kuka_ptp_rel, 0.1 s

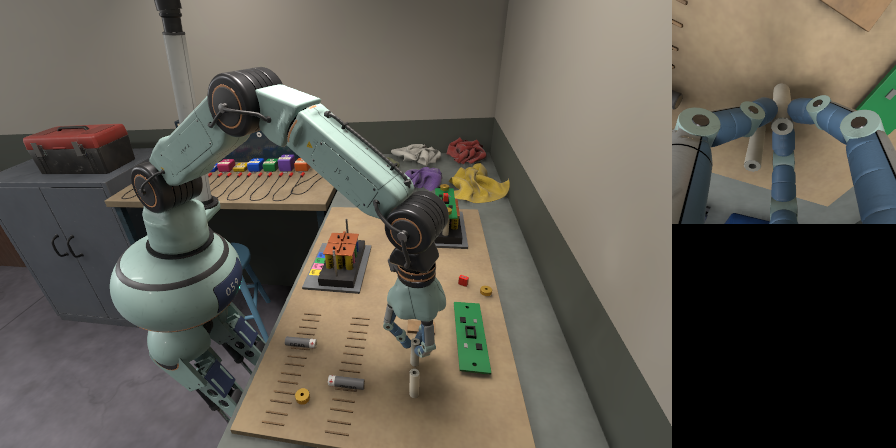R joints 22 46 71 3 56 -21, 566 -230 923, 1 0 -100, 100 -4 1, 11, tips 0 -14 146, 11 6 146, -12 7 146. Torso joints 288. Base. Camera 570 -714 1455, -22 84 -50, 97 20 -9

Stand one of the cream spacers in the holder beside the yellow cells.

PTP_REL {A1 -0.45, A2 -2.43, A3 2.53, A4 -0.09, A5 -0.14, A6 1.74}
GRIP(0.0)
